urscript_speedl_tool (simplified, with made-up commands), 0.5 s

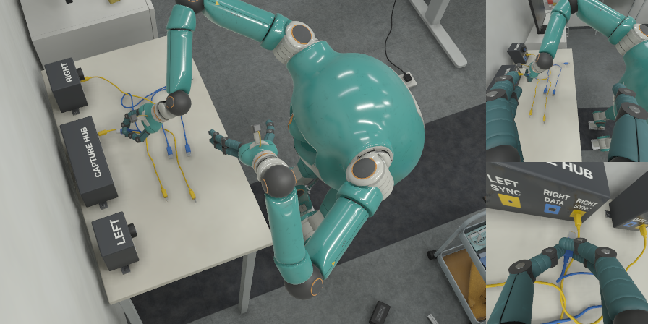R -304 1549 947, -71 70 3, -34 -39 86, 0, tips 0 -10 144, 12 -3 142, -12 13 147. L 38 1238 761, -33 47 82, 94 7 33, 126, tips 0 75 145, 12 -74 147, -12 -74 147. Base. Camera 1621, 3 88 48, 100 -3 0

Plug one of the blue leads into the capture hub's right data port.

right: speedl(in_tool([0.036, -0.052, 0.071, 0.25, 0.17, -0.36]), a=5)
right: rq_move(255)
right: set_thumb([0.000, -0.004, 0.004])
right: set_index([0.000, 0.002, 0.002])
right: set_middle([0.000, 0.002, 0.002])
left: speedl(in_tool([0.000, 0.000, 0.000, 0.00, 0.00, 0.00]), a=5)
left: rq_move(0)
left: set_thumb([0.000, 0.000, 0.000])
left: set_index([0.000, 0.000, 0.000])
left: set_middle([0.000, 0.000, 0.000])
set_base([0.000, 0.000, 0.000])
